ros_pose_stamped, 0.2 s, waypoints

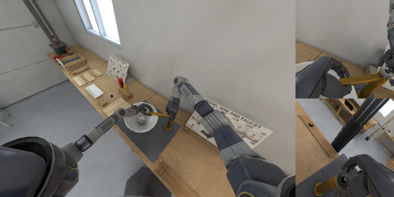R 501 -119 1073, 0 0 -100, -97 24 0, 54, tips 15 12 125, 24 82 126, 6 81 125, -10 40 66, -21 39 60. L 513 38 1046, -6 -81 -58, -100 8 0, 17, tips 15 -31 125, 24 -63 125, 7 -63 125, -10 -43 56, -22 -42 50. Base. Camera 112 10 1679, 65 8 -76, 13 -99 0
right_pose: {position: {x: 0.5008, y: -0.1191, z: 1.0726}, orientation: {x: 0.617, y: -0.787, z: -0.001, w: 0.001}}
right_gripper: {position: 0.0540}
right_thumb: {thumb_x: 0.0149, thumb_y: 0.0124, thumb_z: 0.1247}
right_index: {index_x: 0.0241, index_y: 0.0815, index_z: 0.1256}
right_middle: {middle_x: 0.0058, middle_y: 0.0811, middle_z: 0.1249}
right_ring: {ring_x: -0.0101, ring_y: 0.0402, ring_z: 0.0660}
right_little: {little_x: -0.0215, little_y: 0.0388, little_z: 0.0599}
left_pose: {position: {x: 0.5126, y: 0.0384, z: 1.0460}, orientation: {x: 0.604, y: -0.652, z: 0.311, w: 0.336}}
left_gripper: {position: 0.0173}
left_thumb: {thumb_x: 0.0152, thumb_y: -0.0308, thumb_z: 0.1246}
left_index: {index_x: 0.0238, index_y: -0.0632, index_z: 0.1253}
left_middle: {middle_x: 0.0066, middle_y: -0.0629, middle_z: 0.1255}
left_ring: {ring_x: -0.0101, ring_y: -0.0432, ring_z: 0.0555}
left_little: {little_x: -0.0221, little_y: -0.0420, little_z: 0.0505}
base: {forward: 0.0000, left: 0.0000, turn_left: 0.000}

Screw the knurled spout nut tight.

right_pose: {position: {x: 0.5006, y: -0.1191, z: 1.0722}, orientation: {x: 0.612, y: -0.791, z: -0.001, w: 0.002}}
right_gripper: {position: 0.0446}
right_thumb: {thumb_x: 0.0148, thumb_y: 0.0168, thumb_z: 0.1247}
right_index: {index_x: 0.0241, index_y: 0.0763, index_z: 0.1256}
right_middle: {middle_x: 0.0063, middle_y: 0.0764, middle_z: 0.1255}
right_ring: {ring_x: -0.0101, ring_y: 0.0403, ring_z: 0.0658}
right_little: {little_x: -0.0212, little_y: 0.0393, little_z: 0.0593}
left_pose: {position: {x: 0.5124, y: 0.0383, z: 1.0462}, orientation: {x: 0.604, y: -0.652, z: 0.311, w: 0.337}}
left_gripper: {position: 0.0026}
left_thumb: {thumb_x: 0.0160, thumb_y: -0.0447, thumb_z: 0.1207}
left_index: {index_x: 0.0227, index_y: -0.0565, index_z: 0.1233}
left_middle: {middle_x: 0.0060, middle_y: -0.0569, middle_z: 0.1225}
left_ring: {ring_x: -0.0102, ring_y: -0.0434, ring_z: 0.0554}
left_little: {little_x: -0.0213, little_y: -0.0411, little_z: 0.0509}
base: {forward: -0.0001, left: 0.0000, turn_left: 0.000}
